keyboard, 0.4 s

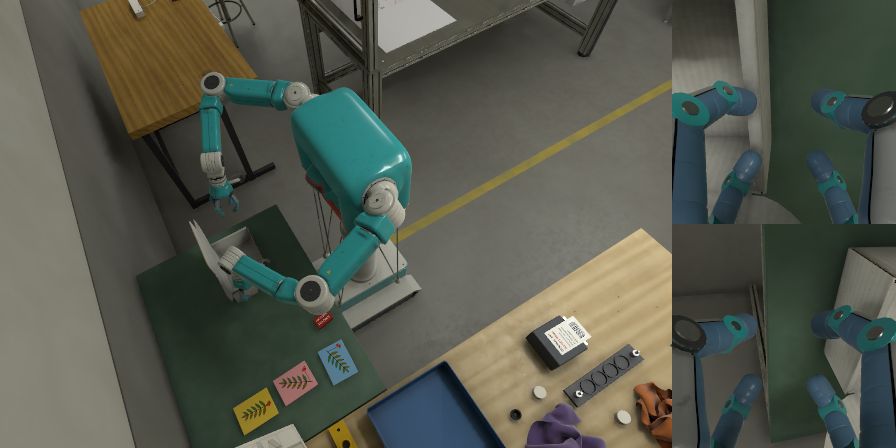R -538 1278 861, -4 97 -26, -25 -26 -93, 50, tips 0 -31 123, 32 0 123, 0 32 123, -31 0 123. L -415 1306 542, -1 100 0, 96 1 -27, 50, tips 0 31 123, 32 0 122, 0 -32 123, -31 0 123. Base. Camera 1396, -8 86 51, 100 9 0

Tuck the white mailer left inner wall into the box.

L> d1 r23 s1 z35 thumb 0 21 0 index 26 0 0 middle 0 -26 0 ring -21 0 0
